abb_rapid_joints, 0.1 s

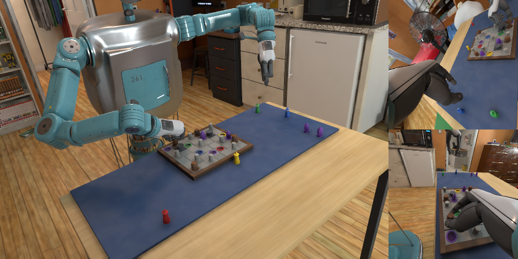R joints 56 35 -48 99 94 -74 -5, 440 -67 834, -51 28 -82, 49 87 0, 5, tips 15 34 124, 16 63 126, 6 44 66. L joints 114 78 -97 115 93 -56 1, 502 310 948, 1 0 -100, -81 59 0, 14, tips 15 -26 124, 16 -68 126, 6 -43 74. Torso joints 213. Base. Camera 1234 -482 1341, -74 47 -48, 58 81 -11
T_ROB_R: MoveAbsJ [55.6,35.0,-47.8,98.7,93.6,-73.6,-4.6], vmax, fine, tool0;
T_ROB_R: g_MoveTo 4.8;
T_ROB_R: Set_thumb [15.0,33.7,124.2];
T_ROB_R: Set_index [15.7,63.0,125.6];
T_ROB_R: Set_middle [6.2,44.0,66.1];
T_ROB_L: MoveAbsJ [113.9,77.8,-96.7,115.1,93.2,-55.9,1.3], vmax, fine, tool0;
T_ROB_L: g_MoveTo 14.3;
T_ROB_L: Set_thumb [14.9,-26.2,124.2];
T_ROB_L: Set_index [15.5,-67.7,125.8];
T_ROB_L: Set_middle [6.1,-43.4,74.0];
Set_torso [212.7];
Set_base [0.0,0.0,0.0];

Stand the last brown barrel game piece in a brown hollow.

T_ROB_R: g_MoveTo 0.0;
T_ROB_R: Set_thumb [16.1,39.7,122.9];
T_ROB_R: Set_index [16.5,56.5,124.4];
T_ROB_R: Set_middle [6.1,44.0,66.4];
T_ROB_L: g_MoveTo 14.5;
T_ROB_L: Set_thumb [14.9,-26.4,124.2];
T_ROB_L: Set_index [15.4,-67.5,125.8];
T_ROB_L: Set_middle [5.7,-43.6,73.5];
